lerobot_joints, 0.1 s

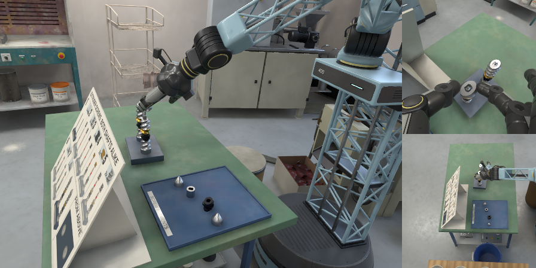R joints -53 59 -52 96 6 16 150, 890 99 208, 56 -44 -70, -61 -79 1, 26, tips 0 -27 176, 30 99 174, 0 22 179, -30 110 169. Torso joints 631. Camera 948 927 532, -24 -86 -46, -97 24 6
{"j1.pos": -52.6, "j2.pos": 59.1, "j3.pos": -52.3, "j4.pos": 95.6, "j5.pos": 6.2, "j6.pos": 16.0, "j7.pos": 150.2, "grip.pos": 17, "thumb_x.pos": 0.0, "thumb_y.pos": -26.8, "thumb_z.pos": 175.9, "index_x.pos": 30.3, "index_y.pos": 99.4, "index_z.pos": 173.9, "middle_x.pos": 0.0, "middle_y.pos": 22.4, "middle_z.pos": 178.6, "ring_x.pos": -30.3, "ring_y.pos": 110.1, "ring_z.pos": 168.8, "t1.pos": 631.2}

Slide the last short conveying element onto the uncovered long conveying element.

{"j1.pos": -51.5, "j2.pos": 59.4, "j3.pos": -51.9, "j4.pos": 94.8, "j5.pos": 6.3, "j6.pos": 15.8, "j7.pos": 149.8, "grip.pos": 7, "thumb_x.pos": 0.0, "thumb_y.pos": -22.7, "thumb_z.pos": 174.9, "index_x.pos": 30.3, "index_y.pos": 103.4, "index_z.pos": 171.9, "middle_x.pos": 0.0, "middle_y.pos": 16.4, "middle_z.pos": 176.6, "ring_x.pos": -30.3, "ring_y.pos": 111.7, "ring_z.pos": 167.4, "t1.pos": 631.2}
